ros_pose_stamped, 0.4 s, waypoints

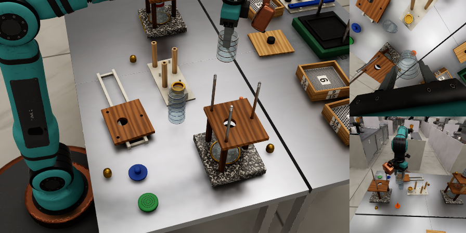R 626 -201 330, 0 0 -100, 77 64 0, 56. Base. Camera -37 -847 1008, 39 54 -75, 81 -59 0
pose: {position: {x: 0.6261, y: -0.2008, z: 0.3302}, orientation: {x: 0.425, y: 0.905, z: 0.001, w: 0.001}}
gripper: {position: 0.0565}
base: {forward: 0.0000, left: 0.0000, turn_left: 0.000}

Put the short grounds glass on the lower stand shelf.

pose: {position: {x: 0.5306, y: -0.3376, z: 0.4090}, orientation: {x: 0.425, y: 0.905, z: -0.001, w: 0.001}}
gripper: {position: 0.0463}
